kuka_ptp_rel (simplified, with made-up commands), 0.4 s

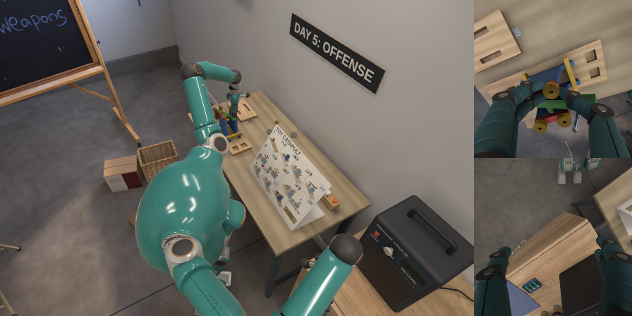R joints 110 73 -66 98 111 -105 -36, 453 -239 339, 0 0 -100, 0 100 0, 126, tips 0 -75 146, 12 74 147, -12 74 147. L joints 62 146 -101 98 -51 57 -129, 68 697 177, -1 4 -100, 18 -98 -4, 18, tips 0 17 145, 12 -19 147, -12 -17 146. Torso joints 463. Base. Camera 242 -544 1204, -9 66 -75, 99 12 -1

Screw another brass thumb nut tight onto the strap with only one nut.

R: PTP_REL {A1 0.01, A2 0.06, A3 0.02, A4 0.10, A5 0.03, A6 0.00, A7 0.06}
L: PTP_REL {A1 -11.86, A2 -2.11, A3 3.51, A4 -1.33, A5 10.25, A6 -3.25, A7 41.55}
L: GRIP(22.7)
L: SET_thumb({thumb_x 0.0, thumb_y 3.2, thumb_z 0.4})
L: SET_index({index_x 0.0, index_y -3.1, index_z 0.3})
L: SET_middle({middle_x 0.0, middle_y -2.7, middle_z 0.3})
